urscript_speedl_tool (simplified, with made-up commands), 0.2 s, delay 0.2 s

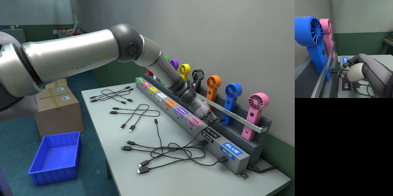R 253 348 553, 75 65 7, 7 3 -100, 0, tips 12 33 103, 14 51 105, 6 38 52, -8 37 47. Base. Camera 1269, 0 43 90, 100 -1 0

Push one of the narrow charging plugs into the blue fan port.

speedl(in_tool([-0.004, 0.010, -0.007, 0.00, 0.00, 0.00]), a=5)
rq_move(255)
set_thumb([0.000, 0.000, 0.000])
set_index([0.000, 0.000, 0.000])
set_middle([0.000, 0.000, 0.000])
set_ring([0.000, 0.000, 0.000])
set_base([0.000, 0.000, 0.00])
